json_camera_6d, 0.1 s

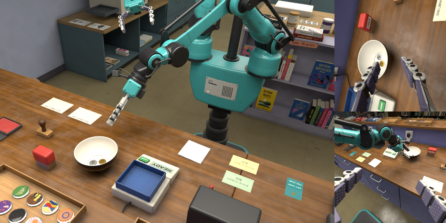R -127 -360 1204, 15 89 -42, -96 23 15, 116. L -197 25 1026, -55 82 16, -2 -20 98, 51. Camera 1651, 5 -81 -58
{"right": {"position": [-0.127, -0.360, 1.204], "rotation": [-0.225, -0.386, -0.894, -0.963, 0.226, 0.145], "gripper": 0.116}, "left": {"position": [-0.197, 0.025, 1.026], "rotation": [-0.836, -0.534, -0.124, -0.016, -0.201, 0.979], "gripper": 0.051}}

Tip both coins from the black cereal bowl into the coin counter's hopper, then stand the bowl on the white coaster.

{"right": {"position": [-0.127, -0.360, 1.204], "rotation": [-0.224, -0.388, -0.894, -0.964, 0.226, 0.143], "gripper": 0.116}, "left": {"position": [-0.206, 0.035, 1.027], "rotation": [-0.854, -0.513, -0.081, -0.001, -0.153, 0.988], "gripper": 0.051}}
